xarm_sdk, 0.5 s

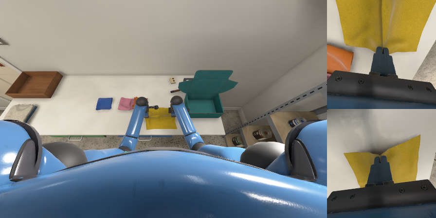R 452 -82 56, 1 0 -100, -100 0 -1, 2. L 444 136 56, 1 0 -100, -100 2 -1, 2. Base. Head 0 63. Camera 93 0 872, 46 0 -89, 0 -100 0
right.set_servo_cartesian([451.5, -82.4, 55.8, -179.6, 0.2, -89.9])
right.set_gripper_position(17)
left.set_servo_cartesian([444.5, 135.8, 56.0, -179.2, 0.3, -91.1])
left.set_gripper_position(18)
base.move(0.0, 0.0, 0.0)
head.move(0.0, 62.9)

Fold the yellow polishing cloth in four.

right.set_servo_cartesian([477.6, -85.8, 120.8, -177.0, 0.3, -89.9])
right.set_gripper_position(0)
left.set_servo_cartesian([477.9, 131.8, 120.9, -176.7, 0.2, -91.1])
left.set_gripper_position(0)
base.move(-0.1, -0.2, 0.0)
